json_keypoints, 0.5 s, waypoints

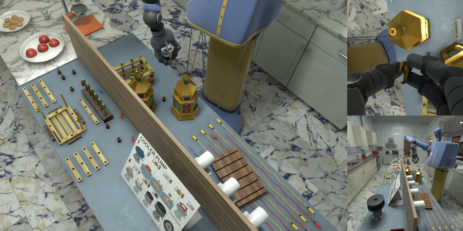R 512 -3 1204, -23 16 -96, 87 -41 -28, 1, tips 0 -13 176, 15 11 178, -15 10 178. Base. Camera 1282 645 2202, -43 -35 -83, -63 78 0
{"arm": {"points": [540.0, -21.8, 1318.7, 502.7, 1.5, 1206.6, 521.1, -7.2, 1200.6], "thumb": [0.0, -13.0, 176.2], "index": [15.2, 11.3, 178.3], "middle": [-15.2, 10.1, 177.8]}, "base": [0.0, 0.0, 0.000]}

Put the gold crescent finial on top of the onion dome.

{"arm": {"points": [507.1, 49.6, 1275.0, 468.2, 71.4, 1163.1, 486.3, 64.1, 1157.3], "thumb": [0.0, -10.5, 175.1], "index": [15.2, 7.3, 176.9], "middle": [-15.2, 9.8, 177.9]}, "base": [-0.1, -0.2, -0.001]}
